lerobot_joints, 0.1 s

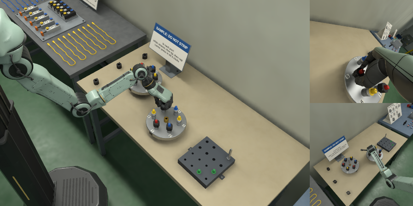R joints -19 22 88 -26 -84 43, 693 124 978, 0 0 -100, 88 -48 0, 16, tips 19 31 149, 20 79 151, 8 52 89, -13 48 79. Torso joints 768. Base. Camera 502 -1016 2328, 8 65 -75, 99 -13 0
{"j1.pos": -18.5, "j2.pos": 22.5, "j3.pos": 88.3, "j4.pos": -26.4, "j5.pos": -84.3, "j6.pos": 43.3, "grip.pos": 14, "thumb_x.pos": 19.3, "thumb_y.pos": 30.9, "thumb_z.pos": 149.2, "index_x.pos": 20.2, "index_y.pos": 79.1, "index_z.pos": 150.7, "middle_x.pos": 7.8, "middle_y.pos": 52.3, "middle_z.pos": 89.4, "ring_x.pos": -13.2, "ring_y.pos": 48.1, "ring_z.pos": 79.2, "t1.pos": 768.0, "forward.pos": 0.0, "left.pos": 0.0, "turn_left.pos": 0.0}

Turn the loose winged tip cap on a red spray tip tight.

{"j1.pos": -18.7, "j2.pos": 22.6, "j3.pos": 88.0, "j4.pos": -26.9, "j5.pos": -84.7, "j6.pos": 44.4, "grip.pos": 0, "thumb_x.pos": 21.8, "thumb_y.pos": 58.2, "thumb_z.pos": 140.2, "index_x.pos": 24.8, "index_y.pos": 50.9, "index_z.pos": 140.7, "middle_x.pos": 7.8, "middle_y.pos": 52.3, "middle_z.pos": 85.4, "ring_x.pos": -13.2, "ring_y.pos": 48.1, "ring_z.pos": 75.2, "t1.pos": 768.0, "forward.pos": 0.1, "left.pos": 0.0, "turn_left.pos": 0.0}
